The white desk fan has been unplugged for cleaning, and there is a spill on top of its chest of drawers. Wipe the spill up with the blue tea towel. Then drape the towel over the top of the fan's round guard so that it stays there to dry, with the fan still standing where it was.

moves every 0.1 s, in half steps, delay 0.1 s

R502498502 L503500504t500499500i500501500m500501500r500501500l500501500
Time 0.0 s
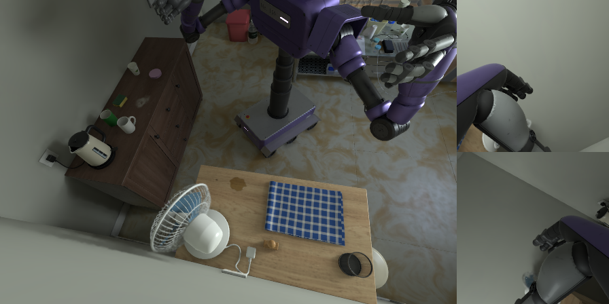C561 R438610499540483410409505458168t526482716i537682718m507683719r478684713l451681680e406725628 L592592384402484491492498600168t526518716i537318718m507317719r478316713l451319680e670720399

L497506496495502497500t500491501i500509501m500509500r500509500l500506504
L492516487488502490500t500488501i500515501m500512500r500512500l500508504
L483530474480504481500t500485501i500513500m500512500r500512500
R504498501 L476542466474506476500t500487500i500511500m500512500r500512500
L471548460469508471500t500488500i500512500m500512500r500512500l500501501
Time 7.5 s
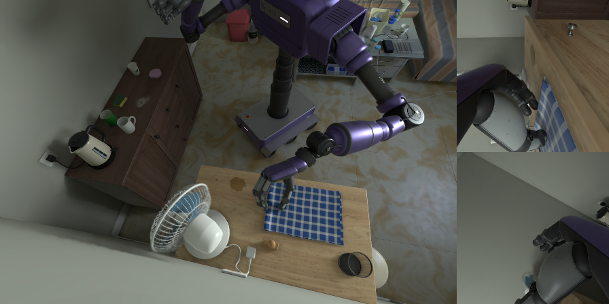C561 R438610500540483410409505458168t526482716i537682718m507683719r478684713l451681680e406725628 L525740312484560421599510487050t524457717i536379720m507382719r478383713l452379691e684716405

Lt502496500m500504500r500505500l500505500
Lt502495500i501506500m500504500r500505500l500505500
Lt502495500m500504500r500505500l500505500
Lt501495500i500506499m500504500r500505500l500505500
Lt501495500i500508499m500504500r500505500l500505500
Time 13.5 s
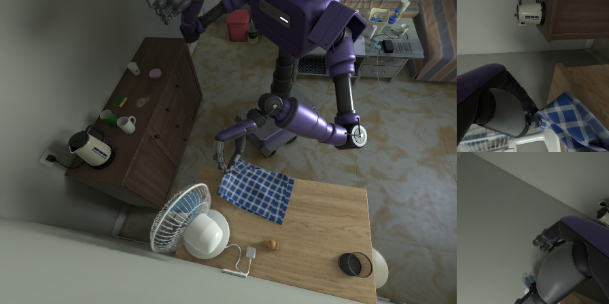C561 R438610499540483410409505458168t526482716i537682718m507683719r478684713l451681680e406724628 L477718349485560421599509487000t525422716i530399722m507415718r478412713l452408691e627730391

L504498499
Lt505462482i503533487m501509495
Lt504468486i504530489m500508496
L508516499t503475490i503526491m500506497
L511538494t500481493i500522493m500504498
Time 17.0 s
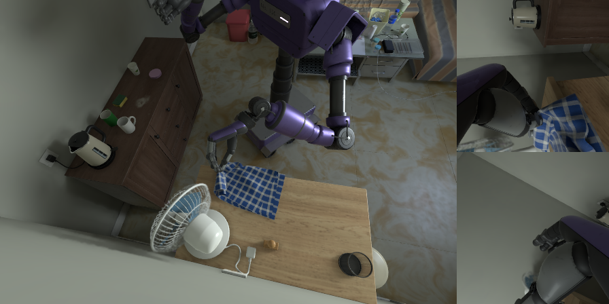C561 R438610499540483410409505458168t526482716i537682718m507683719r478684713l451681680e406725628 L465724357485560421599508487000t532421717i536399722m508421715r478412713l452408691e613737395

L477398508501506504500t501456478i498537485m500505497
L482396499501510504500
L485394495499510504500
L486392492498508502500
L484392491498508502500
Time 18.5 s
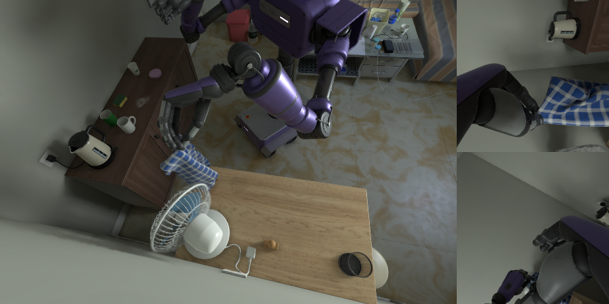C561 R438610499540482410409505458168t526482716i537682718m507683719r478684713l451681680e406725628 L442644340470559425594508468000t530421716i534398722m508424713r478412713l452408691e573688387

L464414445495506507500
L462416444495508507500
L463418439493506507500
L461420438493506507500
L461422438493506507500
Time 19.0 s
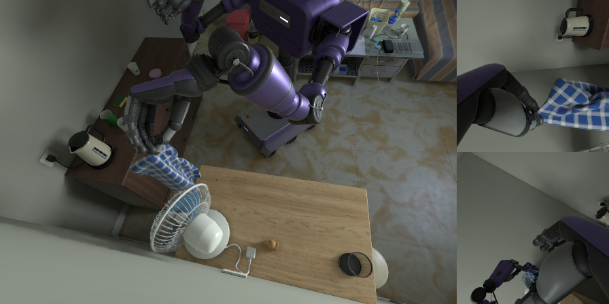C561 R438610499540482410409505459168t526482716i537682718m507683719r478684713l451681680e406725628 L430622324465559427592508462000t530421716i534398722m508424713r478412713l452408691e560664393

L466430443
L471440452491502508500
L474448456491502508500
L479456461491502508500
L485466472
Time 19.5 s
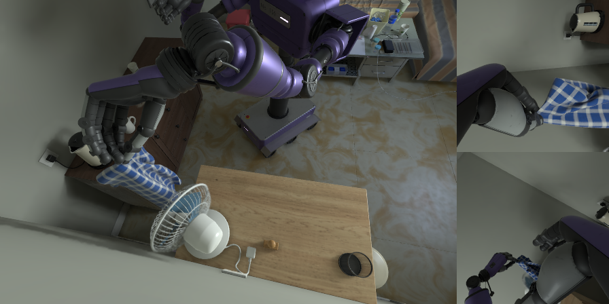C561 R438610499540482410409505459168t526482716i537682718m507683719r478684713l451681680e406725628 L421606311461558429590509458000t530421716i534398722m508424713r478412713l452408691e551636404

L494482487
L501496496493498505500
hold
L504506499
hold
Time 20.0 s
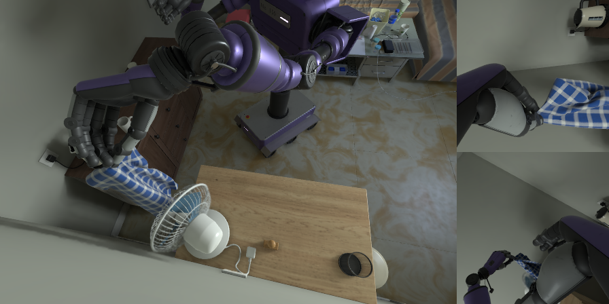C561 R438610499540483410409505458168t526482716i537682718m507683719r478684713l451681680e406725628 L419604308460555427590510458000t530421716i534398722m508424713r478412713l452408691e551635405

hold
L507496507
hold
L507500503
L507498505500502502500
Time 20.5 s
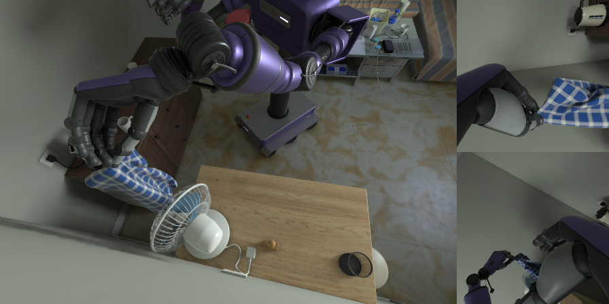C561 R438610499540483410409505458168t526482716i537682718m507683719r478684713l451681680e406725628 L419604308460555426590510458000t530421716i534398722m508424713r478412713l452408691e551635405

hold
hold
L505500505
hold
hold
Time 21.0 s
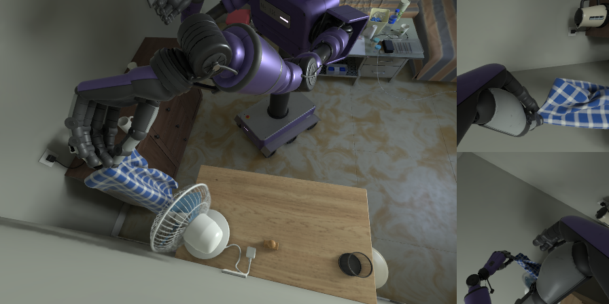C561 R438610499540483410409505458168t526482716i537682718m507683719r478684713l451681680e406725628 L420604308459555427590510458000t530421716i534398722m508424713r478412713l452408691e551636405

hold
hold
hold
L523496494
L541494481
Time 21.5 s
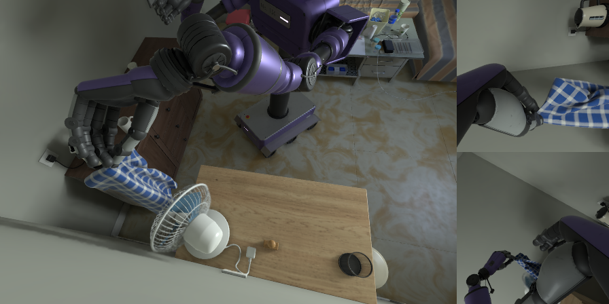C561 R438610499540483410409505458168t526482716i537682718m507683719r478684713l451681680e406725628 L420603308460555427590510458000t530421716i534398722m508424713r478412713l452408691e552636404

L565492464
L580492456
L585494451
L583498451
L580502449
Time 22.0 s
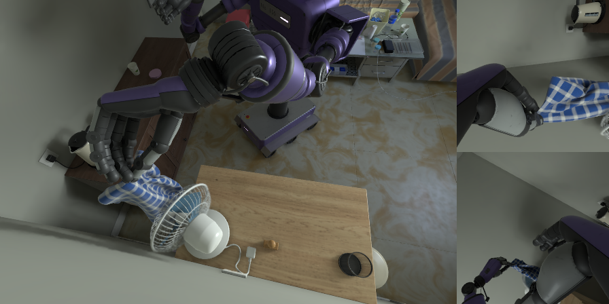C561 R438610499541483410409505458168t526482716i537682718m507683719r478684713l451681680e406725628 L439602295459554427590511457000t530421716i534398722m508424713r478412713l452408691e561637398

L581506451
L579512454
L579518454
L575526454
L572534457
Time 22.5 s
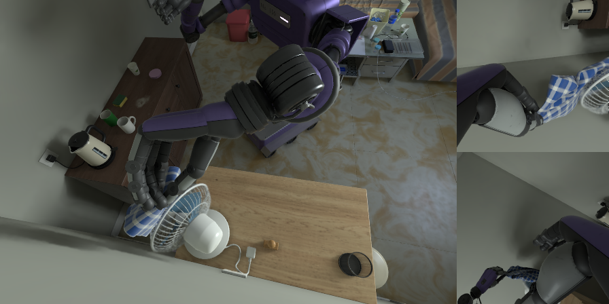C561 R438610499541483410409505458168t526482716i537682718m507683719r478684713l451681680e406725628 L459606282458554427590511457000t530421716i534398722m508424713r478412713l452408691e572641392

L568544458
L564552460
L557562464
L547572469
L538580475
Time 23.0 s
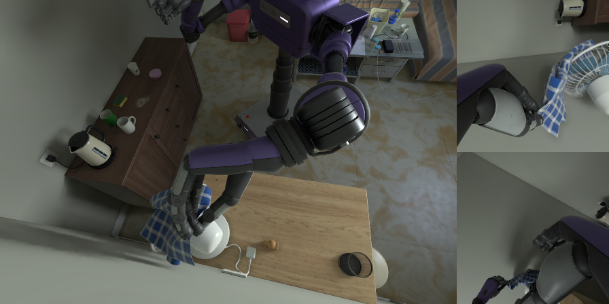C561 R439610499541483410409505458168t526482716i537682718m507683719r478684713l451681680e406724628 L475621271459554426590511457000t530421716i534398722m508424713r478412713l452408691e583655385

L531584480e514552489
L526582483
L520578488
L515570493502500500500
L511566496
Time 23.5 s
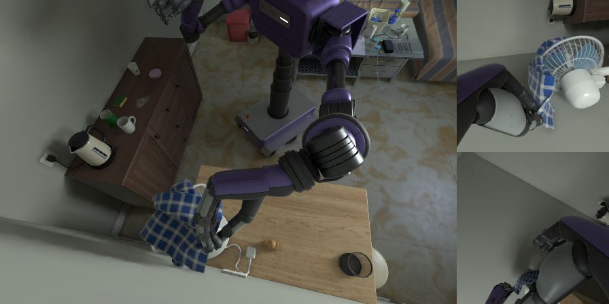C561 R438610499541483410409505458168t526482716i537682718m507683719r478684713l451681680e406724628 L481642267459553426590511458000t530421716i534398722m508424713r478412713l452408691e592674381

L506558497
L504546499
L504524501
L505506503
L503496504
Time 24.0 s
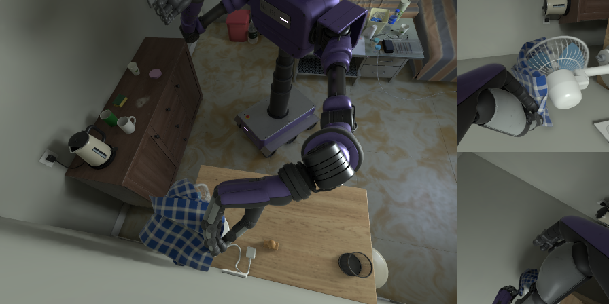C561 R438610499540483410409505458168t526482716i537682718m507683719r478684713l451681680e406724628 L482652266459554426590511458000t530421716i534398722m508424713r478412713l452408691e595682380

Lt501462482i501535487m500500501
Lt501468485i501531488m500498501
Lt498474489i499527490m500497502
L504498501t497481492i496524492m500496502
L504500501t497483493i497523492m500496502
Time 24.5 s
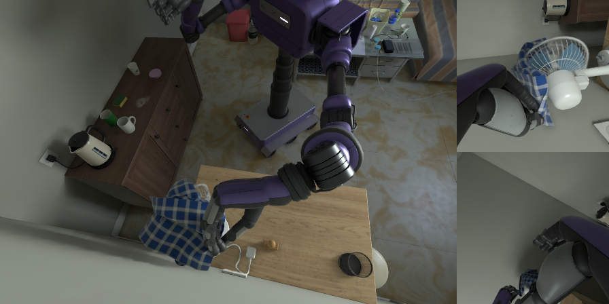C561 R438610499540483410409505458168t526482716i537682718m507683719r478684713l451681680e406725628 L481652266459554427590511458000t531421716i538398723m508422715r478412713l452408691e595681380

hold
hold
hold
hold
Lt497486494i498520493m500495502r500498500l500498500
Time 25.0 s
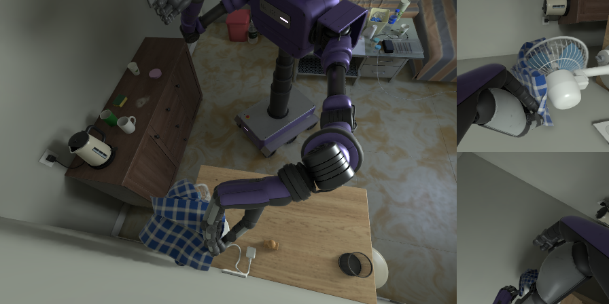C561 R438610499540483410409505458168t526482716i537682718m507683719r478684713l451681680e406725628 L481652266459554427590511458000t531421716i537398723m508421715r478412713l452408691e595682380

Lt496502498i499509495m499487502r499490500l499490501
Lt496519501i500496497m499480503r500488499l500488500
Lt496524502i500492498m499473505r500482500l500486499
Lt498522502i500488499m500481502r500486500l501489499
Lt499509501i500494500m500490501l500490500
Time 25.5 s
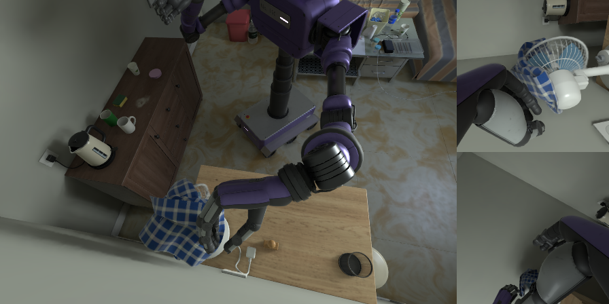C561 R438610499540483410409505458168t526482716i537682718m507683719r478684713l451681680e406725628 L481652266459554427590511458026t526444717i537391719m507392719r478392712l452391691e595682380

Li500499500
Lt500499500
L506490501t500502500i500498500m500497500r500497500l500496500
L513474502i500497500l500497500
L523456504t500508500i500492500m500493500r500492500l500493500
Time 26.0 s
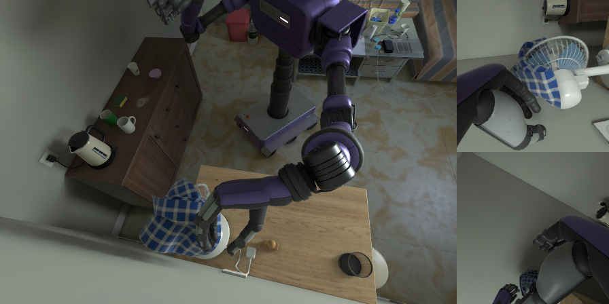C561 R438610499540483410409505458168t526482716i537682718m507683719r478684713l451681680e406725628 L482650266459554426590511458034t526448718i537388719m507388719r478387712l452383691e595680380

L532444507t500515500i500486500m500486500r500486500l500486500
L543440511t500521500i500479500m500479500r500482500l500480500
L551442515t500521500i500479500m500479500r500481500l501483500
L561446522i500487500r500486500l500488500
L570452526l500494500
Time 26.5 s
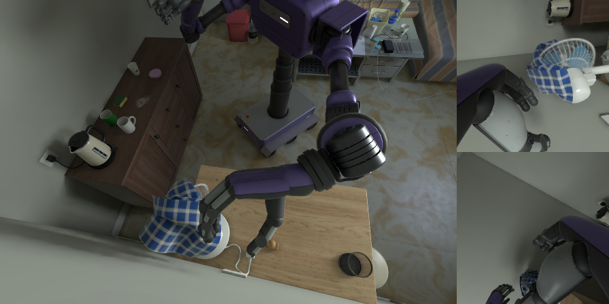C561 R438610499540483410409505458168t526482716i537682718m507683719r478684713l451681680e406725628 L493636269459554426590510458087t526475718i537361719m507361719r478361713l452359691e599673380

L574456530l500497500
L577462533
L570470530
L557478525
L535488516
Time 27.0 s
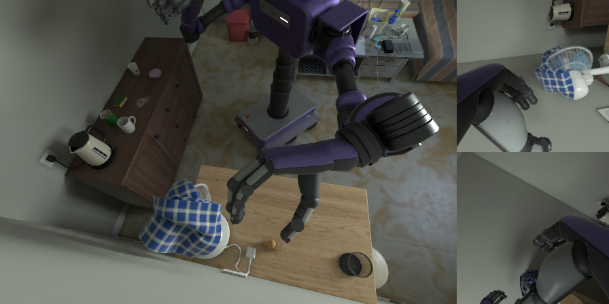C561 R439610499541483410409505458168t526482716i537682718m507683719r478684713l451681680e406725628 L511626277459553426590511458090t526477718i537360719m507360719r478359713l452356691e611675378

hold
hold
hold
hold
L505496503
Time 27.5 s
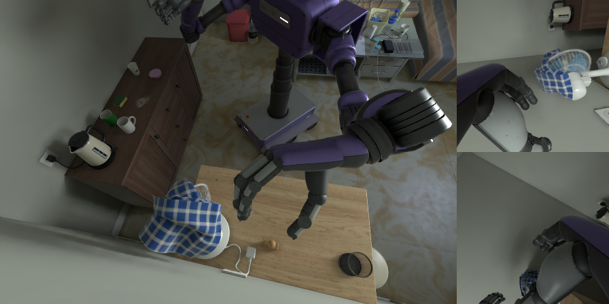C561 R438610499540483410409505458168t526482716i537682718m507683719r478684713l451681680e406725628 L513626277459554427590511458090t526477718i537360719m507360719r478359713l452356691e611674378

hold
hold
hold
hold
hold
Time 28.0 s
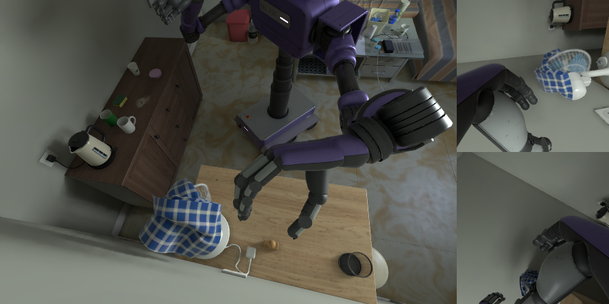C561 R438610499540483410409505458168t526482716i537682718m507683719r478684713l451681680e406725628 L513626277459554427590511458090t526477718i537360719m507360719r478359713l452356691e611674378

hold
hold
hold
hold
hold
